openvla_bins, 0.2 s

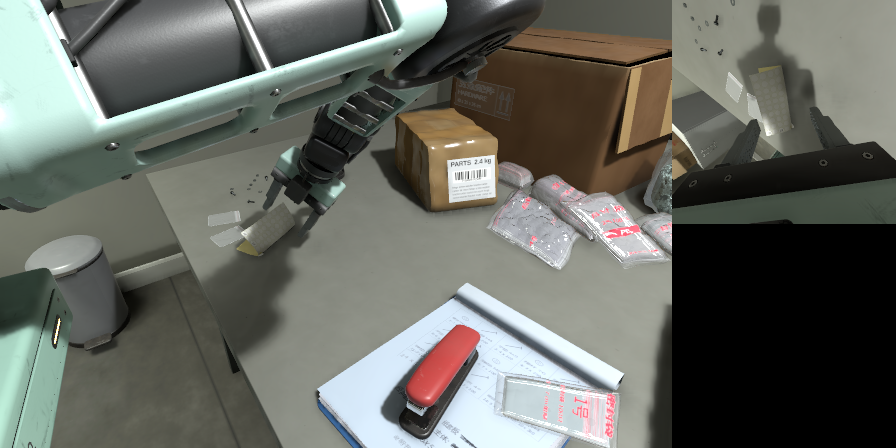R -89 -14 754, -45 61 65, 79 62 -3, 70. Camera 443, -5 -85 -52

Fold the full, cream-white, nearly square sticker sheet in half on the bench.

128 124 125 118 128 102 162
